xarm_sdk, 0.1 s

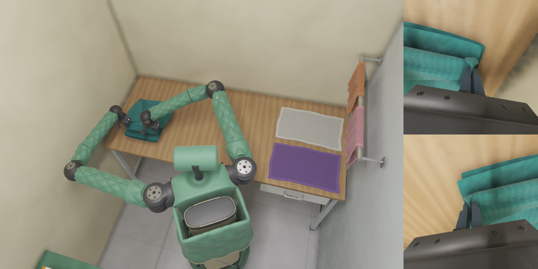R 725 199 915, 13 -8 -99, 54 84 0, 7. L 843 392 915, 12 -7 -99, 54 84 0, 4. Base. Camera -567 40 2698, 54 -7 -84, -28 -96 -10
right.set_servo_cartesian([724.6, 198.8, 915.1, 179.8, 8.4, 147.6])
right.set_gripper_position(52)
left.set_servo_cartesian([842.7, 392.2, 914.6, 180.0, 8.0, 147.2])
left.set_gripper_position(27)
base.move(0.0, 0.0, 0.0)

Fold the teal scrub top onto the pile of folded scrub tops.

right.set_servo_cartesian([722.8, 199.2, 912.4, 179.9, 8.4, 147.6])
right.set_gripper_position(58)
left.set_servo_cartesian([841.6, 393.8, 912.6, 179.9, 8.0, 147.3])
left.set_gripper_position(4)
base.move(-0.1, 0.0, 0.0)
